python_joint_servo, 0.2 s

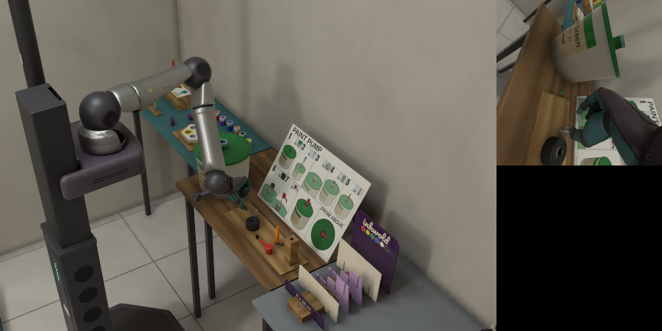R joints -9 90 -35 105 -35 -77 -14, 488 -92 73, 43 -23 -87, 53 85 4, 17, tips 15 24 125, 15 69 126, 6 43 74, -10 40 67, -21 39 60. Torso joints 869. Base. Camera -455 -1517 1439, 46 68 -58, 83 -56 0
arm.servo_j([-0.158, 1.569, -0.607, 1.831, -0.620, -1.340, -0.241])
arm.gripper.move(0.017)
arm.move_thumb(0.015, 0.024, 0.125)
arm.move_index(0.015, 0.069, 0.126)
arm.move_middle(0.006, 0.043, 0.074)
arm.move_ring(-0.010, 0.040, 0.067)
arm.move_little(-0.021, 0.039, 0.060)
torso.move(0.869)
base.move(0.000, 0.000, 0.000)

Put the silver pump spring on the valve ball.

arm.servo_j([-0.093, 1.644, -0.766, 1.622, -0.940, -1.501, -0.276])
arm.move_index(0.015, 0.070, 0.126)
arm.move_ring(-0.010, 0.040, 0.066)
